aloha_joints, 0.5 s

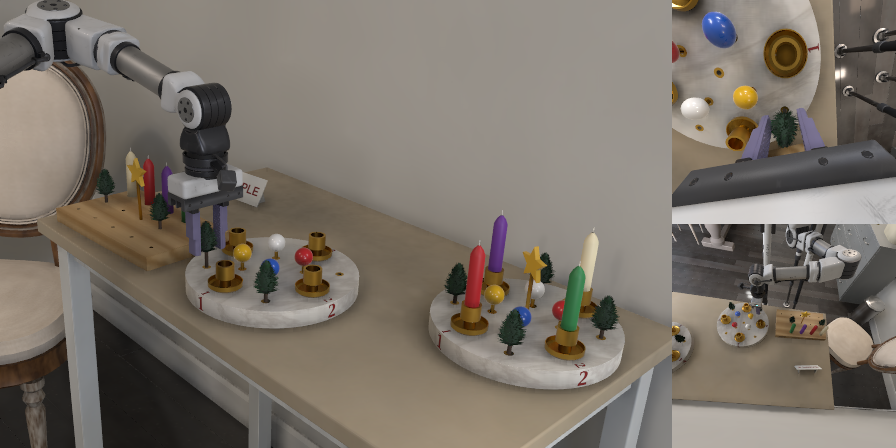R joints -28 102 96 125 83 78 4, 569 -223 72, 0 -1 -100, -99 17 0, 36. Torso joints 611. Base. Camera -251 -1058 575, 76 54 -37, 59 -80 5
[-0.486, 1.787, 1.674, 2.180, 1.454, 1.356, 0.071, 0.33, 0.611, 0.000, 0.000, 0.000]

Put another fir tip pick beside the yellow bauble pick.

[-0.479, 1.770, 1.707, 2.179, 1.486, 1.339, 0.065, 0.46, 0.611, 0.000, 0.000, 0.000]
